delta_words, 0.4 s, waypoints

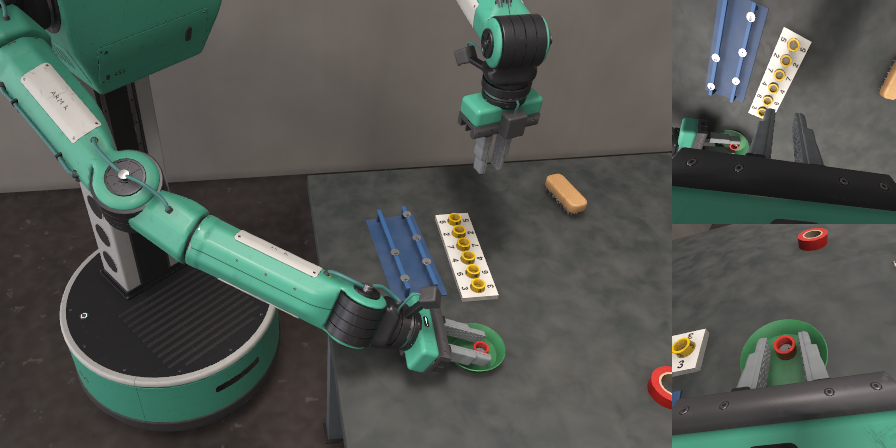R 229 871 665, 90 43 7, 7 2 -100, 32. L 250 691 886, -1 100 0, 93 1 38, 20. Camera 889, 1 68 73, 100 -2 0

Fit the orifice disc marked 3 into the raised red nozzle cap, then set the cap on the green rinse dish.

R left 2 up 9 ccw 1 open 1 L right 0 tipaway 0
